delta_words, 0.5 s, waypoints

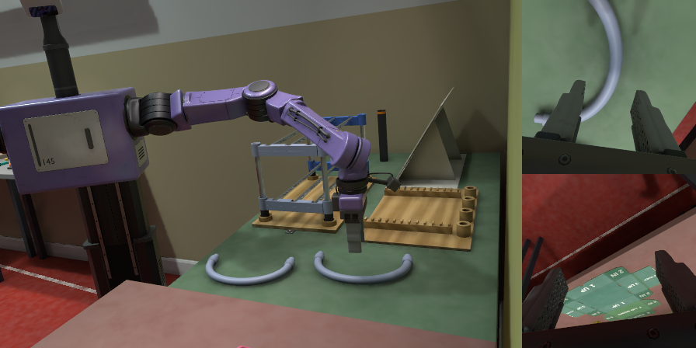R -811 173 894, 23 92 -31, 81 0 58, 94. L 162 452 952, 0 100 0, -31 0 -95, 50. Base. Camera 543, -3 27 96, 99 12 0

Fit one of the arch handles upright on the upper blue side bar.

R right 0 open 1 L left 5 down 91 near 7 tipaway 0 close 1 B500500500
